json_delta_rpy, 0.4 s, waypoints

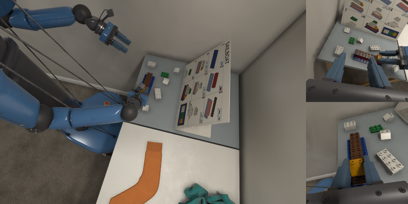R 410 -31 817, 33 77 -55, 92 -39 0, 31. L 340 148 950, 77 -30 -56, -29 -95 12, 50. Base. Camera 387 -413 1512, 9 40 -91, 99 -11 5

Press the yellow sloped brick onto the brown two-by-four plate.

{"right": {"position": {"x": -2.2, "y": -0.1, "z": -15.8}, "rotation": {"roll": -1.3, "pitch": 0.9, "yaw": 0.0}, "grip": 0.00}, "left": {"position": {"x": 0.9, "y": -0.3, "z": -0.3}, "rotation": {"roll": 0.0, "pitch": 0.1, "yaw": 0.0}}, "base": {"forward": -0.1, "left": -0.1, "turn_left": 0.0}}
